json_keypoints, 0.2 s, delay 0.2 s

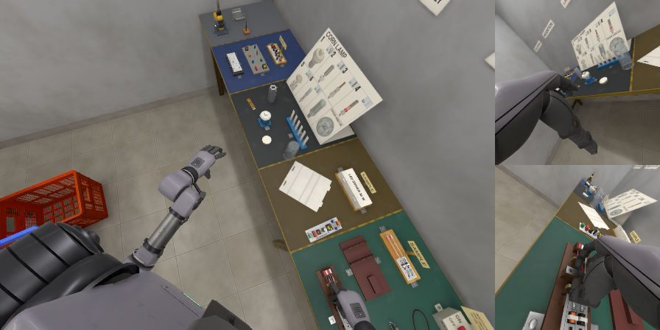R 208 -367 23, 4 3 -100, 77 63 5, 10, tips 15 29 108, 22 63 110, 5 44 64, -12 42 57, -28 40 52. L 380 291 160, 34 0 -94, -94 0 -34, 96, tips 15 12 123, 26 -105 124, 5 -106 125, -16 -106 122, -40 -102 103. Base. Camera 208 29 885, 31 19 -93, 52 -85 0
{"right": {"points": [203.7, -371.2, 142.7, 196.7, -376.6, 22.1, 219.6, -357.8, 23.5], "thumb": [15.4, 29.1, 107.5], "index": [22.4, 63.2, 109.6], "middle": [5.0, 44.3, 63.7], "ring": [-11.7, 42.3, 57.0], "little": [-27.6, 39.6, 52.0]}, "left": {"points": [338.5, 290.4, 272.8, 325.3, 290.7, 140.2, 434.3, 290.4, 180.1], "thumb": [15.1, 12.0, 123.1], "index": [25.9, -105.5, 124.4], "middle": [5.0, -106.2, 125.3], "ring": [-16.1, -106.4, 121.7], "little": [-39.7, -102.0, 103.2]}, "base": [0.0, 0.0, 0.000]}

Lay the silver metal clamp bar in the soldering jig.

{"right": {"points": [203.8, -372.4, 146.2, 196.4, -378.1, 25.6, 220.0, -358.7, 27.1], "thumb": [15.3, 28.1, 107.9], "index": [22.0, 63.5, 109.6], "middle": [5.0, 43.9, 67.6], "ring": [-11.8, 41.0, 59.9], "little": [-27.8, 39.2, 53.5]}, "left": {"points": [338.3, 290.2, 272.7, 325.1, 290.5, 140.1, 434.1, 290.3, 180.0], "thumb": [15.0, 11.9, 123.1], "index": [25.9, -105.4, 124.4]}, "base": [0.0, -0.1, 0.000]}
